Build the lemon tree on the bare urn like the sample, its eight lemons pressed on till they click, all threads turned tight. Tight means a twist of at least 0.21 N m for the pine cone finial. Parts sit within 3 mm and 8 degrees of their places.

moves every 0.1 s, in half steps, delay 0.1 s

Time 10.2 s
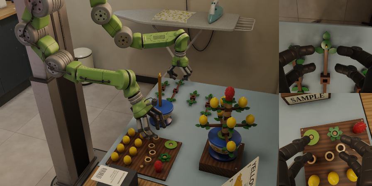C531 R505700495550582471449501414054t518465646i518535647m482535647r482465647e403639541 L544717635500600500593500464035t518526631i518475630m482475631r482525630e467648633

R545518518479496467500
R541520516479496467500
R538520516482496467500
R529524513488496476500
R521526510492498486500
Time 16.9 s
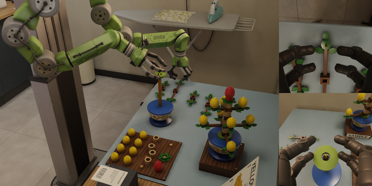C531 R513658548582555481478500403033t518475646i518524645m482533646r482468647e389637537 L544718635500600500593500464035t518526631i518475630m482475631r482525630e467648633

R496578499
R497584500
R497586500
R497584500500500500500
R497582500
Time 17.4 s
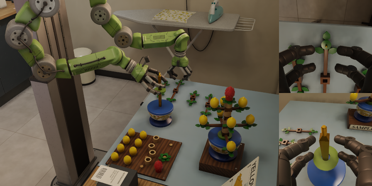C531 R513679548582555481477500403033t518475646i518524645m482533646r482468647e388642537 L544717635500600500593500464035t518526631i518475630m482475631r482525630e467648633

R497578500
R497562500
R497542500
R497520500
hold
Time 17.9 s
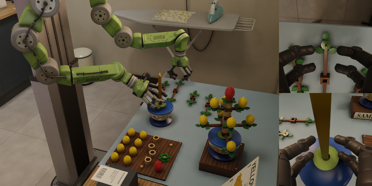C531 R513698548582555481477500403033t518475646i518524645m482533646r482468647e390646538 L544717635500600500593500464035t518526631i518475630m482475631r482525630e467648633

hold
R497500500501500504500t500498500i500501500m500494499r500505499 L499516496
R499500499501500507500t500494501i500507501m500499500r500501500 L497532491501500499500
Rt500488501i500513501m500504500r500495500 L497536491
Rt500488501i500513501m500506500r500494500 L497534494t500496500i500503500m500503500r500497500
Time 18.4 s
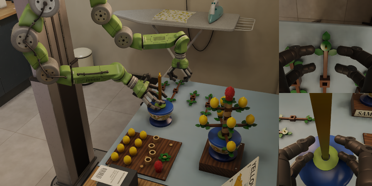C531 R513698548580557481477500403037t518473646i518526646m482533646r482467646e390645538 L544721634500600500593500464035t518526631i518475630m482475631r482525630e467649633

R497500500m500506500r500493500 L499526499t500494500i500505500m500505500r500495500
R493498501t500497500m500506500r500494500 L497518500m500505500
R474490505i500502500r500495500 L497506500t500497500i500505500m500505500r500495500
R453482509500502500500t500503500i500497500m500498500r500502500 Lt500498500i500505500m500505500r500495500
R443478499501504501500t500509500i500491500m500490500r500510500 Li500505500m500505500r500495500
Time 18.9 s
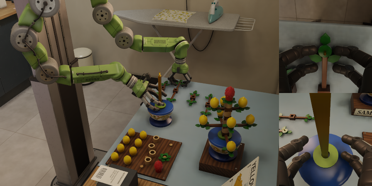C531 R510698548580558481477500403061t518461647i518538647m482540646r482460646e389645537 L544727634500600500593500464024t518520631i518480630m482480630r482520630e468649633

R442480481501508501500t500511500i500489500m500488500r500512500 L497502500t500497500i500505500m500505500r500495500
R450486451500518500500t500505500i500495500m500494500r500510500 Lt500499500i500502500m500505500r500495500
R463490424500528500500t500504500i500496500m500495500r500505500 Lt500502500i500499500m500504500r500495500
R472494410500532503500t500504499i500495499m500496499r500504499 Lm500505500r500495500
R476496406500532503500t500511497i500485496m500486497r500512497 Lt500497498i500505498m500503498r500497498
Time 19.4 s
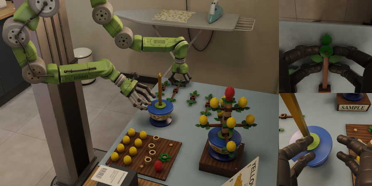C531 R497693539576558472465501406042t518471647i518529647m482530646r482472646e377641533 L544727634501600500593500464020t518519630i518483630m482487630r482513630e468649633

R482502403500532503500t500502500i500497500m500498500r500503500 Lt500491496i500513494m500510494r500490494
R489506402500532503500t500497501i500504501m500502501r500497501 Lt500486493i500519489m500516489r500484489
R500512402501534501500i500507502 Li500519489m500516489r500483489
R509516403501534501500 Lm500516490
R517522406501534501500 Li500518490
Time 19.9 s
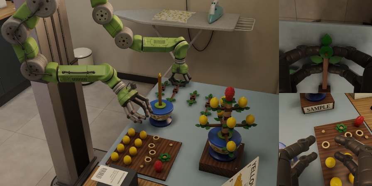C531 R493695513563561452439501420036t518474646i518526646m482526646r482474646e378641541 L544727634500600500593500464015t518516629i518485629m482489628r482511629e468649633

R524526407500532503500
R527528410500532503500
R523528417501530501500
R518530438501522501500
R511530462500512500500
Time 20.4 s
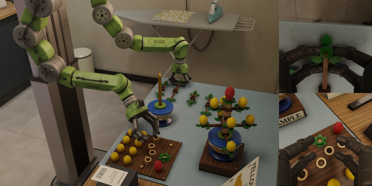C531 R498702488546563437419501441037t518473647i518527647m482527646r482473646e395646543 L544727634500600500593500464015t518516629i518485629m482489629r482511629e468649633

R503518483500506500500
hold
hold
hold
R499500499
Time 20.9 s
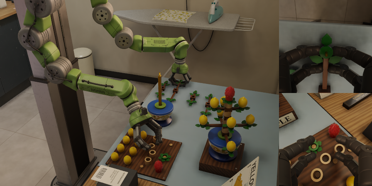C531 R499706483542563435416501446037t518473647i518527647m482527646r482473646e401647542 L544727634500600500593500464015t518516629i518485629m482489629r482511629e468649633

L499492499
L499480499
L499462496
L497446491
L495434474
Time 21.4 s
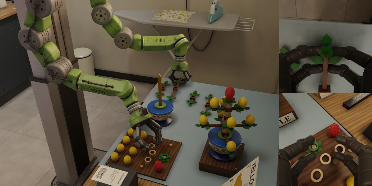C531 R500706483542563435416500446037t518473647i518527647m482527646r482473646e401647542 L544722633501600500593500464015t518516629i518485629m482489629r482511629e467649633

L492426452
L493420438
L494418433
L493420432499498501500
L491420433
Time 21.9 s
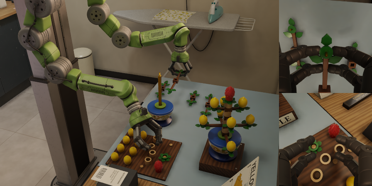C531 R500706483542563435416501446037t518473647i518527647m482527646r482473646e401647542 L542701619501600501593499464015t518516629i518485629m482489629r482511629e465647629

R499498501 L491418433499498501500
L491418433
L491420433
L491420433500498503500
Re501502499 L491420433e520446472
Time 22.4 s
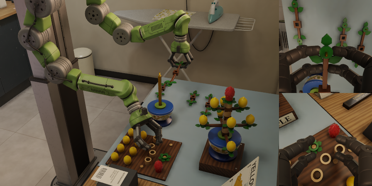C531 R500706483542563435416501446037t518473647i518527647m482527646r482473646e401647542 L540680601501600500594499466015t518516629i518485629m482489629r482511629e469640624

L489420430
L480426430500498500500
L469436427
L455448424
L442462425499498501500
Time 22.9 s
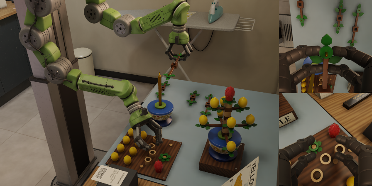C531 R500706483542563435416501446037t518473647i518527647m482527646r482473646e401648542 L535660581501600501594500467015t518516629i518485629m482489629r482511629e471627616

L442478434
L450492448
L467500468
L486500488
hold
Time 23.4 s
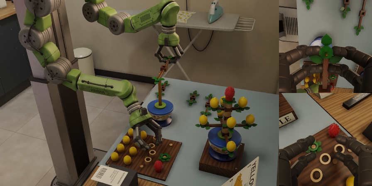C531 R499706483542563435416501446037t518473647i518527647m482527646r482473646e401648542 L522657567500600501595500468014t518516629i518485629m482489629r482511629e466622612

hold
hold
L480504508499498499500
L464512515e469512519
L470522512e474512516
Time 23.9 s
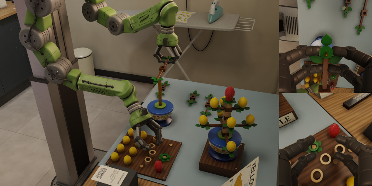C531 R500706483542563435416501446037t518473647i518527647m482527646r482473646e401648542 L520658568501600500595500469014t518516629i518485629m482489629r482511629e465623613

L487528507e487512510
L497534503e493512507
L500536500e493510507
L500552500
L499568501
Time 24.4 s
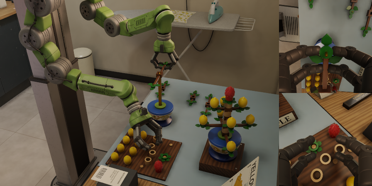C531 R500706483542563435416501446037t518473647i518527647m482527646r482473646e401648542 L518667569501600500595500469014t518516629i518485629m482489629r482511629e461626616

L499580501
L499584501
L497586503
L497586503
L499582501
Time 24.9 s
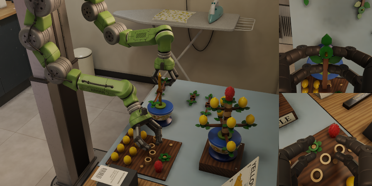C531 R500706483542563435416501446037t518473647i518527647m482527646r482473646e401648542 L518690569500600501595500469014t518516629i518485629m482489629r482511629e459637617

L499572501
L500552503496500499500
L500530503492500500500
L497512503
hold
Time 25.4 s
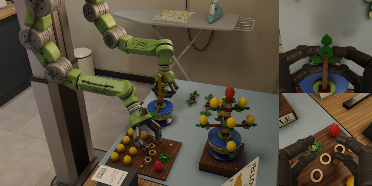C531 R500706483542563435416501446037t518473647i518527647m482527646r482473646e401648542 L518705569500600497595499469015t518516629i518485629m482489629r482511629e458643619

hold
hold
R501524501499500501500 Lt500494497i500510495m500508496r500491496
R503546503t500503500i500497500m500498500r500502500 Lt500499500i500501500m500501500r500499500
R500546503t500508500i500491500m500492500r500508500 Lt500501500i500499500m500499500r500501500
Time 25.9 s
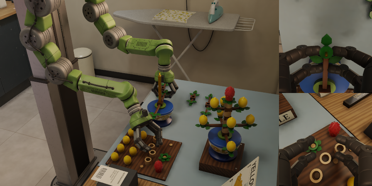C531 R500710483541563435416500446037t518473647i518527647m482527646r482473646e401648542 L518705569500600497595499469015t518516629i518485629m482490629r482511629e457643619

R499534501t500512500i500488500m500488500r500511500 Lt500502500i500499500m500498500r500502500
R499518501t500505500i500496500m500495500r500505500 Lt500502499i500499499m500498499r500502499
Rt500503499i500494498m500495498r500505498 Lt500502500i500498500m500497500r500503500
R497500503t500504498i500492497m500491497r500509497 Lt500508501i500491501m500489501r500511501
Rt500504498i500492497m500491497r500509497 Lt500509502i500490501m500486501r500513501
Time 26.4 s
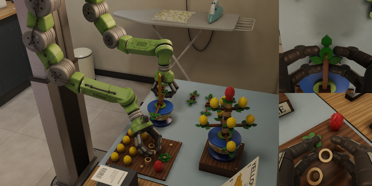C531 R500716483542563435416500446014t518484646i518514645m482519646r482480646e404649541 L518705569500600497595499469025t518521630i518480630m482484629r482516629e457643619

Lt500506501m500489501
Ri500499499 L501496501
L504476510
L511458520t500504500i500501500m500501501r500499501
L529462533t500498500
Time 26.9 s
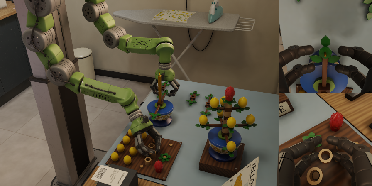C531 R500716483542563435416500446007t518487644i518510643m482519646r482480646e404649541 L519701570500600497595499469039t518528631i518473630m482474630r482527630e457642619

L549476542501500501500m500501500
L567490547i500501500
L578504550
L580516551503502500500
L575522549
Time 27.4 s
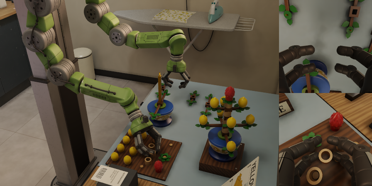C531 R500716483542563435416500446007t518487644i518510643m482519646r482480646e404649541 L535698582499600497595500469035t518526631i518474630m482475630r482525631e465639619

L575524549
L573528549501502496500
L570530547
L566530542
L547530532501500499500
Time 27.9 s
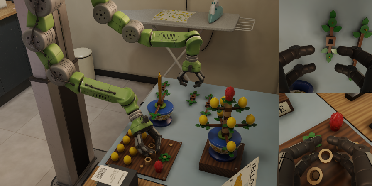C531 R500716483542563435416500446007t518487644i518510643m482519646r482480646e404649541 L556706595499600499594500467035t518526631i518474630m482475630r482525631e481636619

L527528519
L510518507
hold
hold
hold
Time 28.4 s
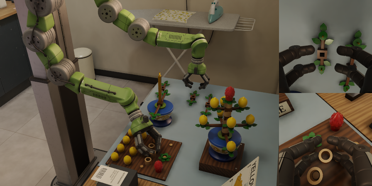C531 R500716483541563435416500446007t518487644i518510643m482519646r482480646e404649541 L561711599499600499594500467035t518526631i518474630m482475630r482525631e488634619

hold
hold
hold
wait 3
R497486500
R499470501
